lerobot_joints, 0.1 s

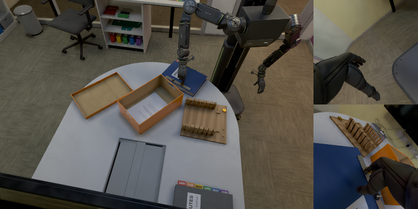R joints 57 124 -113 118 41 -1 42, 209 -524 819, 0 0 -100, 99 -10 0, 24, tips 12 13 105, 13 63 106, 6 36 62, -8 34 55, -18 33 50. L joints -26 42 -60 83 -69 -42 124, 106 244 502, 0 0 -100, -100 0 0, 81, tips 13 10 103, 18 -89 104, 3 -90 105, -11 -90 102, -24 -88 86. Torso joints 698. Base. Camera 1180 -835 1914, -57 7 -82, 10 100 1
{"right_j1.pos": 57.4, "right_j2.pos": 123.6, "right_j3.pos": -112.5, "right_j4.pos": 118.3, "right_j5.pos": 40.5, "right_j6.pos": -0.9, "right_j7.pos": 41.8, "right_grip.pos": 30, "right_thumb_x.pos": 12.1, "right_thumb_y.pos": 12.7, "right_thumb_z.pos": 104.9, "right_index_x.pos": 12.6, "right_index_y.pos": 62.8, "right_index_z.pos": 105.5, "right_middle_x.pos": 5.6, "right_middle_y.pos": 36.5, "right_middle_z.pos": 62.0, "right_ring_x.pos": -8.1, "right_ring_y.pos": 33.8, "right_ring_z.pos": 55.5, "right_little_x.pos": -18.1, "right_little_y.pos": 33.2, "right_little_z.pos": 49.5, "left_j1.pos": -26.2, "left_j2.pos": 42.4, "left_j3.pos": -60.1, "left_j4.pos": 83.3, "left_j5.pos": -68.5, "left_j6.pos": -41.9, "left_j7.pos": 123.8, "left_grip.pos": 100, "left_thumb_x.pos": 12.6, "left_thumb_y.pos": 10.3, "left_thumb_z.pos": 103.3, "left_index_x.pos": 17.7, "left_index_y.pos": -89.1, "left_index_z.pos": 104.2, "left_middle_x.pos": 3.4, "left_middle_y.pos": -89.6, "left_middle_z.pos": 105.2, "left_ring_x.pos": -10.5, "left_ring_y.pos": -90.1, "left_ring_z.pos": 102.1, "left_little_x.pos": -23.7, "left_little_y.pos": -87.9, "left_little_z.pos": 85.7, "t1.pos": 697.9, "forward.pos": 0.0, "left.pos": 0.0, "turn_left.pos": 0.0}

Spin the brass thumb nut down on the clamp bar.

{"right_j1.pos": 58.2, "right_j2.pos": 122.3, "right_j3.pos": -111.5, "right_j4.pos": 118.6, "right_j5.pos": 40.9, "right_j6.pos": -3.1, "right_j7.pos": 42.2, "right_grip.pos": 32, "right_thumb_x.pos": 12.1, "right_thumb_y.pos": 13.4, "right_thumb_z.pos": 104.9, "right_index_x.pos": 13.0, "right_index_y.pos": 65.9, "right_index_z.pos": 105.2, "right_middle_x.pos": 5.6, "right_middle_y.pos": 36.4, "right_middle_z.pos": 62.0, "right_ring_x.pos": -8.1, "right_ring_y.pos": 33.8, "right_ring_z.pos": 55.6, "right_little_x.pos": -17.9, "right_little_y.pos": 33.3, "right_little_z.pos": 49.6, "left_j1.pos": -26.2, "left_j2.pos": 42.4, "left_j3.pos": -60.1, "left_j4.pos": 83.3, "left_j5.pos": -68.5, "left_j6.pos": -41.8, "left_j7.pos": 123.7, "left_grip.pos": 100, "left_thumb_x.pos": 12.6, "left_thumb_y.pos": 10.3, "left_thumb_z.pos": 103.3, "left_index_x.pos": 17.7, "left_index_y.pos": -89.1, "left_index_z.pos": 104.2, "left_middle_x.pos": 3.4, "left_middle_y.pos": -89.6, "left_middle_z.pos": 105.2, "left_ring_x.pos": -10.5, "left_ring_y.pos": -90.1, "left_ring_z.pos": 102.1, "left_little_x.pos": -23.7, "left_little_y.pos": -87.9, "left_little_z.pos": 85.7, "t1.pos": 697.9, "forward.pos": 0.1, "left.pos": -0.1, "turn_left.pos": 0.0}
